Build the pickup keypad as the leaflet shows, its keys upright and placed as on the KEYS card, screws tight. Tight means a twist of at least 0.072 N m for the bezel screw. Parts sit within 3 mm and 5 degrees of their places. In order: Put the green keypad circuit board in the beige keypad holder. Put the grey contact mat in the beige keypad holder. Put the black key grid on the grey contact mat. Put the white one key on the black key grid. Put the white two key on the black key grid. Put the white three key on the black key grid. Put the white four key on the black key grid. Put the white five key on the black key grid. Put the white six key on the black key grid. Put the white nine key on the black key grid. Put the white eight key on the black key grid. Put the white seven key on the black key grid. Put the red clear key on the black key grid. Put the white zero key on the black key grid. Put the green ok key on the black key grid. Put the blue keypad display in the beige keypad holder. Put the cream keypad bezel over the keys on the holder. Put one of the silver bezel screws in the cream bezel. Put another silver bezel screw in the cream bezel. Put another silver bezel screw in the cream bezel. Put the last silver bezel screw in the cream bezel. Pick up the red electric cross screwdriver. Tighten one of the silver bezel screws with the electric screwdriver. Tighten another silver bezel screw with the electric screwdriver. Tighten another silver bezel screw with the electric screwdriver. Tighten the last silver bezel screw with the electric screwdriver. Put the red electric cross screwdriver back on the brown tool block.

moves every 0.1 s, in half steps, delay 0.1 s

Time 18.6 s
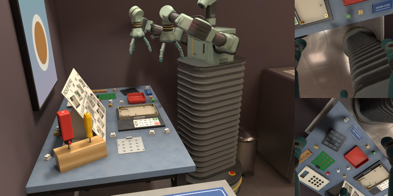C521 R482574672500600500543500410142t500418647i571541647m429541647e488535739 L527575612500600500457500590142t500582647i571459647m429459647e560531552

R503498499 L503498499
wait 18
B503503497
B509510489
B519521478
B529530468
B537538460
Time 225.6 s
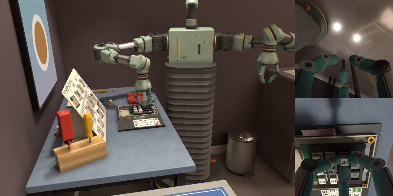C521 R490635582502600494592496461012t500486645i514508646m490506646e430566622 L650600565500600500595500469025t500520647i518490647m482490647e702560607

Rt502512494
Rt502512494
Rt502512494
R499494502t502512494
R498484503t502512494
R498478503t502512494
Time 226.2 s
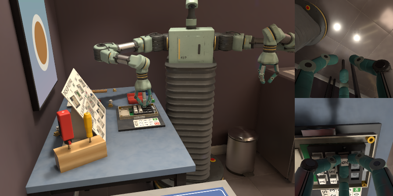C521 R490635582503600494592495461012t500486645i514508646m490506646e430566623 L650600565500600500595500469025t500520647i518490647m482490647e702560607

Rt501510495i485486488m504497497
Rt501508496i488488491m502498498
Rt501509496i487488490
Rt501510496i486488490m502498499
Rt501510495
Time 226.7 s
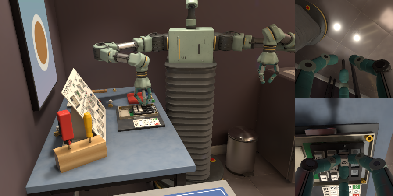C521 R490632582503600494592495460012t500486645i514508646m489506645e429565623 L650600565500600500595500469025t500520647i518490647m482490647e702560607

R500498500503500502500
R501498498514502512500
R502500497524502521500
R502502497522502520500
R502506501
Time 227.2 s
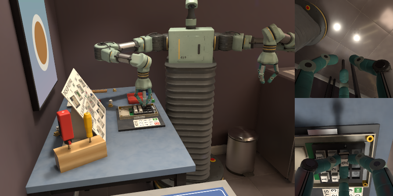C521 R489633582496600502591505460012t500486645i514508646m489507646e432564618 L649599565500600500595500469025t500520647i518490647m482490647e702560607

R501506503
R499508504
R498506503
R499506502
R501504498
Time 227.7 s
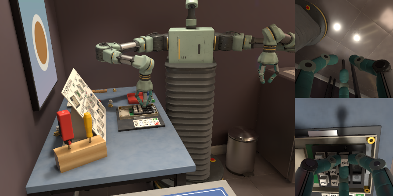C521 R490634582493600506591509460012t500486645i514508646m489507646e434564613 L650600565500600500595500469025t500520647i518490647m482490647e703560607

R502502497498500499500
R504500498496500499500
R504498501494500498500
R503500502492500497500t501511495i485486489m505497497
R502500504491500496500t501512494i483485488m508495496
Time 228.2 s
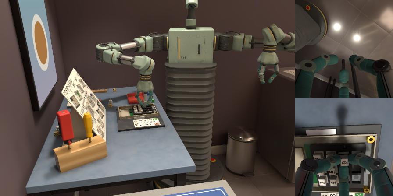C521 R490635581493600504591508460012t500486645i514508646m489506646e435564613 L650600565500600500595500469025t500520647i518490647m482490647e702560607

R499500504490502493500t501514493i482485486m509494494
R497500505490502490500t501513493m509495495
R495500504491502489500t501513493m508495495
R495498504492500490500t501511494i484486488m505496497
Rt501510495i487487490m503497498
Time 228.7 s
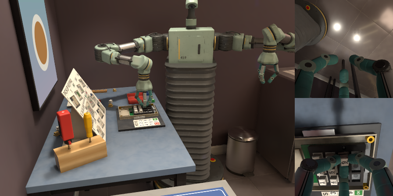C521 R490635582499600497591500458011t500486645i514508646m490506645e431566619 L650600565500600500595500469025t500520647i518490647m482490647e702560607

Rt501511495i485486489m505496497
Rt501509496m503498499
Rt501510495i484486488m505496497
Rt501512494i482485486m507495496
R498500503t501513494i482484486m508494495
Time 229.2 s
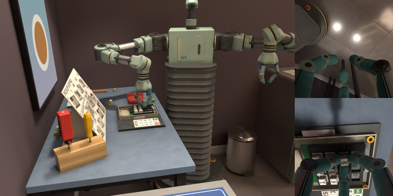C521 R490635582500600497591498459012t500486645i514508646m490506645e431566620 L650600565500600500595500469025t500520647i518490647m482490647e702560607

Rt501506497i490491494m504497498
Rt500499500i500499500m499500500
R499500502t500498500i501501500m498501500
Rt500497500i502501500m497502500
Ri502501499
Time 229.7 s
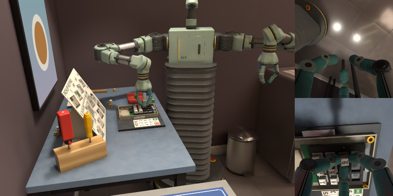C521 R490635582500600496591498459015t500486645i516509646m488507645e431566621 L650600565500600500595500469025t500520647i518490647m482490647e702560607

Rt500497501
Rt500497501
Rt500496502
R499496502
R499492502t500495502i499499500
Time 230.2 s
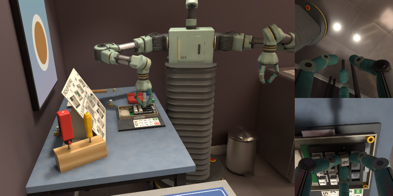C521 R490635582500600497591498459018t500485644i517510645m486508646e431566621 L650600565500600500595500469025t500520647i518490647m482490647e702560607

R499484502
R498474503t500495502
R498464503
R498456503t500500501m498501500
R499460502t500501500i501501501m497502501
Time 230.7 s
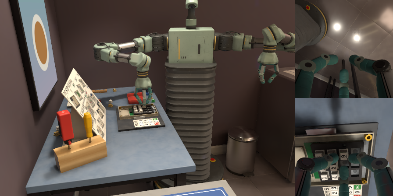C521 R490631582500600496591498459020t500480646i516509645m486508646e430564621 L649600565500600500595500469025t500520647i518490647m482490647e702560607

R499474502
Rm498501501
Rt500499500
Rm499500500
hold
R497498505t500496500i503502500m496502500
R481498516500506500500t500497500e493492517
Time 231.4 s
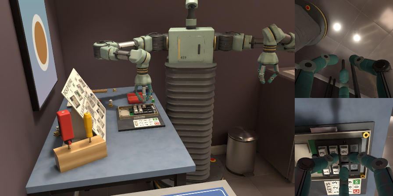C521 R490627582500600497591498459023t500480646i517510646m483510646e430562621 L650600565500600500595500469025t500520647i518490647m482490647e702560607

R461498532502512501500
R433498551502518504500
R410500567504524505500
R396500577504528505500
R391502580504530505500
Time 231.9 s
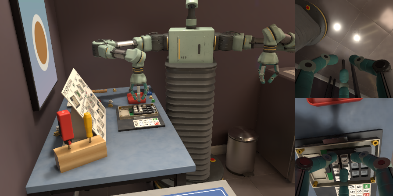C521 R481627588498600498587500451030t500477646i520512646m480512647e426561632 L650600565500600500595500469025t500520647i518490647m482490647e703560607

R391502580504530508500
R391502580504530508500
R391500580504530508500
R391500580504530508500
R393500582503530509500
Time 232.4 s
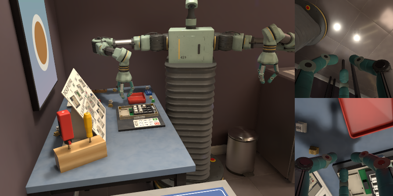C521 R458628605494600501574505433031t500477646i520512646m480512647e421561661 L649600565500600500595500469025t500520647i518490647m482490647e702560607

R395500578502530508500
R410500567502526508500e517500595
R430500552501520506500e516502569
R460500533e510504538
R481498516501506503500e504500515
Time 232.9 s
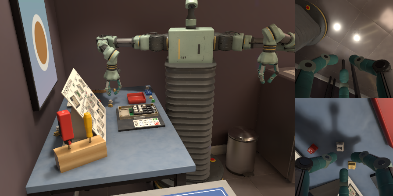C521 R438628620490599504559510420031t500477646i520512646m480512647e424561685 L649600565500600500595500469025t500520647i518490647m482490647e702561607

Re502502504
hold
hold
hold
hold
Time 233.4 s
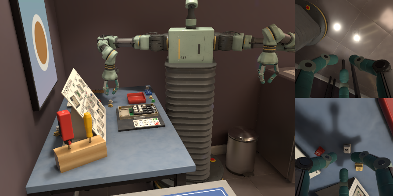C521 R435628622489599505557510419031t500477646i520512646m480512647e424561687 L649600565500600500595500469025t500520647i518490647m482490647e702560607

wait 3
R502498501
hold
R502498501
hold
hold
R502512501500498500500
R502530501500496500500
R502550501
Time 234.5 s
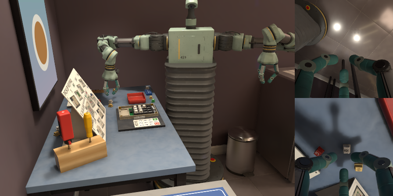C521 R436630622489599505558511419031t500477646i520512646m480512647e424561686 L649600565500600500595500469025t500520647i518490647m482490647e702560607

R500560500
R499556502500498500500
R501544503
R501524503
hold
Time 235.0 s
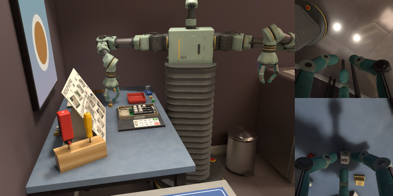C521 R436640622489599505559511420031t500477646i520512646m480512647e424561684 L649600565500600500595500469025t500520647i518490647m482490647e702560607

hold
hold
Rt500504500i497498500m503498500
Rt500505500i492495500m509495500
Rt500505500i494497500m504498500
Rt500505500i496498500m505497500
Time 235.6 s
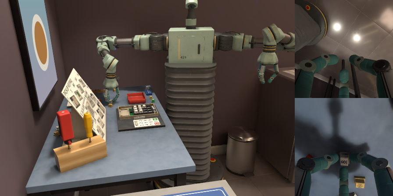C521 R436641622489599505559511420022t500481647i516509647m484509647e423561684 L649600565500600500595500469025t500520647i518490647m482490647e702560607

Rt500505500i497498500m503498500
Rt500502499i496497498m504498498
Rt500507496i489493494m510494494
Rt500512493i482489489m516491490
Rt500513493i482489488m516491490
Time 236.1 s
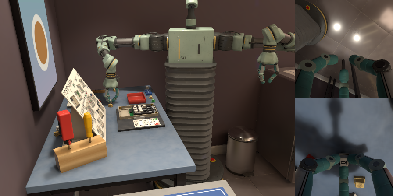C521 R436641622489599505559511420013t500484646i513508646m489507645e423561684 L649600565500600500595500469025t500520647i518490647m482490647e702560607

Rt500508496i488492493m508495496
Rm507497496
hold
Ri489491493m508497496
hold
R502494501
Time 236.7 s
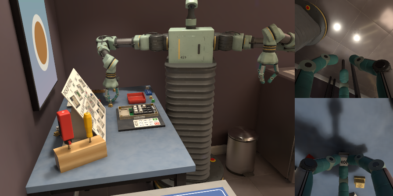C521 R436641622489599505559511420011t500485645i512508646m490505645e423561684 L649600565500600500595500469025t500520647i518490647m482490647e702560607

R502478501
R504462498
R523454484502494501500
R547456464503486502500i490490493m508498496
R575466440505478503500
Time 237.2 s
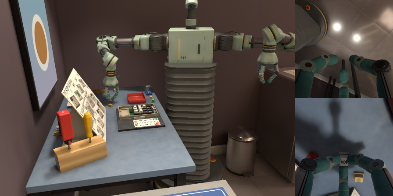C521 R436637621489599505559511420011t500485645i512508646m490505645e424561684 L649600565500600500595500469025t500520647i518490647m482490647e702560607

R594476424507474505500
R604482416507470505500
R608482414507470505500e505500324
R608482414507470505500e519492321
R608482417507468505500i489489492m507497497e537490319
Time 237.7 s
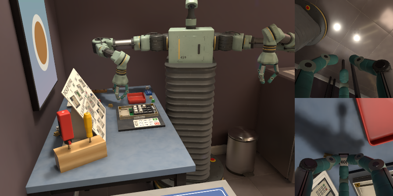C521 R454632606485599507573516433011t500485645i512508646m490506644e421562657 L649600565500600500595500469025t500520647i518490647m482490647e702560607

R607482416508468503500
R608482414508470503500
R608482414508470503500
R607484416509470504500
R595490425508472503500
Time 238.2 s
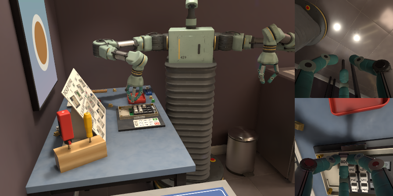C521 R476628587480598509585522452011t500485645i513507646m490506645e430560621 L649600565500600500595500469025t500520647i518490647m482490647e702560607

R582498437508476503500m506498497
R554514460
R528528480
R508528496
R500516500498498499500
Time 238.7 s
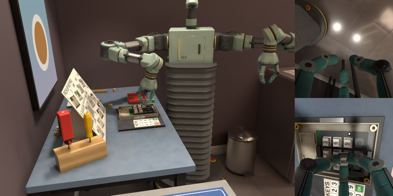C521 R491629575476597511591526466011t500485645i513507646m490506645e444560601 L650600565500600500595500469025t500520647i518490647m482490647e703560607

hold
Ri488489492m505498498
hold
hold
hold
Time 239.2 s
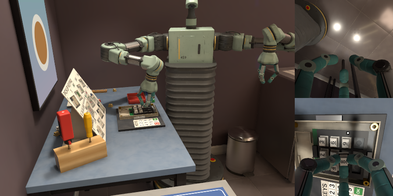C521 R492632574477597510591525467012t500485645i512507646m490506645e444562601 L650600565500600500595500469025t500520647i518490647m482490647e703560607

R498498503
R495498504t501509496i487488491
hold
Rt501510495i487488490m506498497
Rt501511495m507498497
Rt501511495i486487490
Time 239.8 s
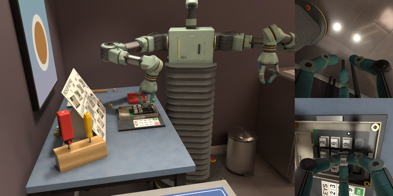C521 R491632575477597510591525467011t500485645i512507645m490506645e444562601 L650600565500600500595500469025t500520647i518490647m482490647e703560607

Ri486487490
Rt501511494i486487489
R499498502505502496500t501512494i485486489m508497496
R498502499513504492500t501512494
R498504499515506489500t501512494i485486488
R498506499511504491500
R499506502
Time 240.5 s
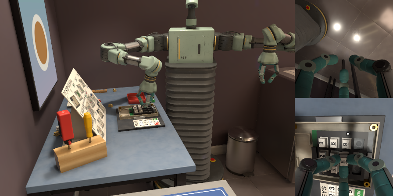C521 R491632574480597515591524467011t500485645i512507645m490505645e443562601 L650600565500600500595500469025t500520647i518490647m482490647e703560607

R499508502
R501508503
R499506502
R500504500t501513493
R501502498
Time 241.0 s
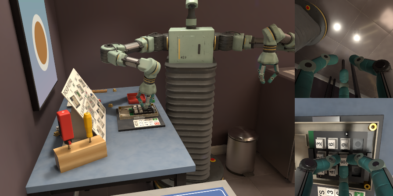C521 R491634574483597518591523466011t500485645i512507645m490505645e443564601 L650600565500600500595500469025t500520647i518490647m482490647e703560607

R501500498497500501500
R503500499496500499500
R503498502494500498500
R504500505491500496500t501513493
R501500506489500495500t501513493
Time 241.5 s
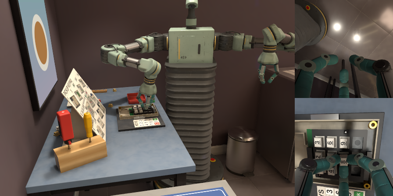C521 R492635574483597516591522466011t500485645i512507645m490506645e443564601 L650600565500600500595500469025t500520647i518490647m482490647e703560607

R497500505488500492500t501513493i484485488
R494498505491500489500t501514493
R494498505492500490500
R494498505494500491500
hold
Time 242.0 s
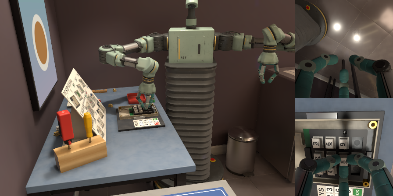C521 R492635574489599509592514464011t500485645i512507645m490505645e439566607 L650600565500600500595500469025t500520647i518490647m482490647e703560607

hold
hold
R503498499507500505500
R507498497512498508500
hold
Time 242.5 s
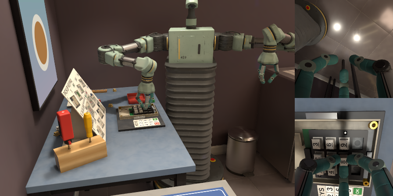C521 R491635574490599508593512464011t500485645i512507645m490505645e439566607 L650600565500600500595500469025t500520647i518490647m482490647e703560607

R503498499504498501500
R498498503498500496500t501513493i484484487m507497497
R497498505496500495500
R495498507495500494500t501514493m507498497
R495498507496500492500
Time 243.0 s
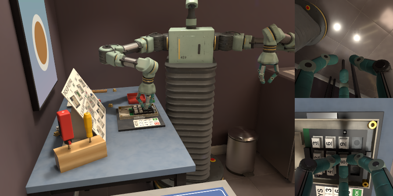C521 R492635574489599511593515466011t500485645i512507645m490505645e440566605 L650600565500600500595500469025t500520647i518490647m482490647e703560607

hold
R498500503498500496500
hold
hold
hold
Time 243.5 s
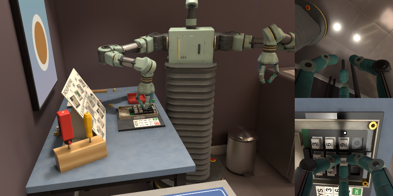C521 R492635574492599509593511465011t500485645i512507645m490506645e438567608 L650600565500600500595500469025t500520647i518490647m482490647e703560607

Rt501514493
Rt501507497i492492495m503499499
Rt500499500i499500500m501500500
Rt500499500i501501500m499501500
Rt500498500i502501500m498501500
Rt500498500i501500499
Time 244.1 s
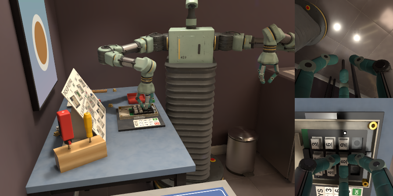C521 R492635574492599509593511465014t500484645i514509646m489506645e438567608 L650600565500600500595500469025t500520647i518490647m482490647e703560607

hold
hold
hold
R501496503
R501492503t500498500
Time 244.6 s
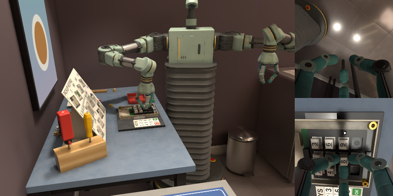C521 R492635574492599509593511465016t500483645i514509645m488507645e438567608 L650600565500600500595500469025t500520647i518490647m482490647e703560607

R499480502
R497466501
R484456509495506497500t500501501i501500501m497502501
R465452519487518494500t500500501i502501501m496503501
R437456535478532490500i502501501m496503501
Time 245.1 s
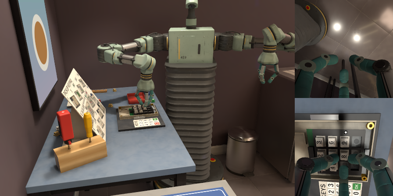C521 R491630575493599508593510464018t500481646i515509646m487507646e438564609 L650600565500600500595500469025t500520647i518490647m482490647e703560607

R413466549471546485500e425494645
R397474558468554480500e420494683
R388478561465560476500t500499500i501501500
R386478563465560473500m499500500
R388476561466562469500
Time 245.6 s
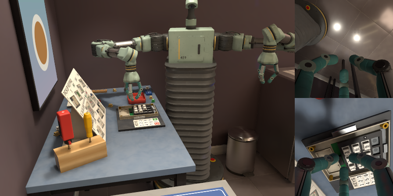C521 R472624584504599487575488434023t500481646i517510646m483510647e424563639 L649600565500600500595500469025t500520647i518490647m482490647e703561607

R389478559467562467500
R388480557468562466500
R388480554469562464500
R387480551470564462500
R388482549471564461500
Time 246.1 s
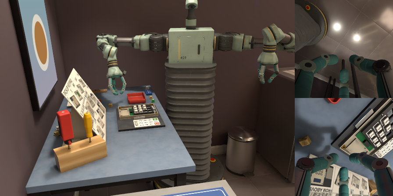C521 R447619597516589457528454416024t500480646i517510646m483510647e425557690 L649599565500600500595500469025t500520647i518490647m482490647e702561607

R389482545470564460500e547510615
R393484543471564458500e545524597
R393486538469564457500e545542582
R397488533470564455500e539550563
R397490529470564452500e535556551
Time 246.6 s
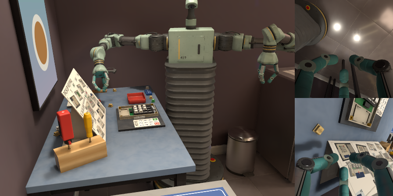C521 R427616604515574434479438425024t500480646i517510646m483510647e434560708 L649600565500600500595500469025t500520647i518490647m482490647e702561607

R398492522469560450500e528564534
R395494515469558447500e521566519
R393496507470554445500e510568500
R393496499470552441500e501564484
R394500492472548439500e490550469
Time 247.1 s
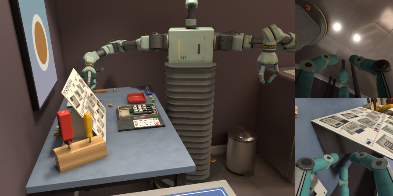C521 R405614607507553415430442458024t500480646i517510646m483510647e439573715 L649600565500600500595500469025t500520647i518490647m482490647e702560607

R392502484471546436500e481530458
R391504478471542436500e469514442
R391504476472538435500e463504431
R401504478475534441500e462506428
R419502480478526451500e471508436
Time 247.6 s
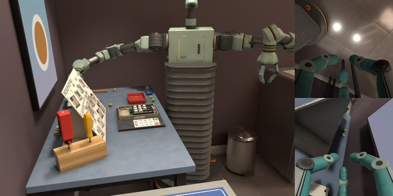C521 R382615603499532405403478493024t500480646i517510646m483510647e435580706 L649599565500600500595500469025t500520647i518490647m482490647e702560607

R443500487484518467500
R470498494491510482500
hold
hold
hold
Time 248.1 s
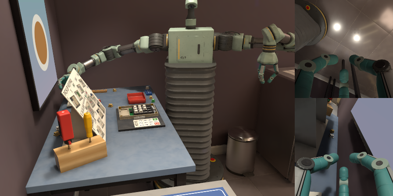C521 R372615601495524403400497505024t500480646i517510646m483510647e430581697 L649599565500600500595500469025t500520647i518490647m482490647e702560607

R502496501
R502496501
R503496499
R504494501
hold
hold
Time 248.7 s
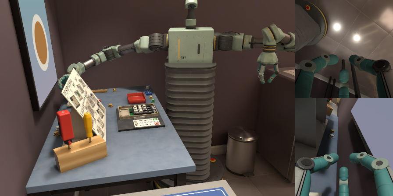C521 R372615600494524403400497505024t500480646i517510646m483510647e430581697 L649599565500600500595500469025t500520647i518490647m482490647e702560607

R503496502
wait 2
R502498501 L502500501
R502508501e499512497 L503508502e500508500
R502524501e499528497 L503526502e500526500
R502542501e499546497 L503544502e500542500
R502554501e499556497 L501556503e500554500
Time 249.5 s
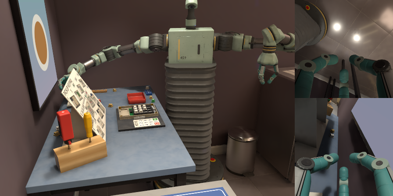C521 R372617600494524403400497505024t500480646i517510646m483510647e431582697 L649601565500600500595500469025t500520647i518490647m482490647e702562607

R502554501e498556499 L501556503e498556499
R502544501e499550502 L501546503e499552497
Le501534498
R503508502 L503510502
hold
